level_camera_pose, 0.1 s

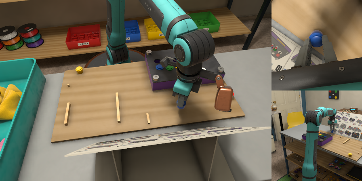R 135 524 403, 0 100 0, 47 0 88, 23. Camera 610, -4 75 66, 100 6 0
R534631351500600500547500588023

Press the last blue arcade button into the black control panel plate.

R534623365500600500565500576011
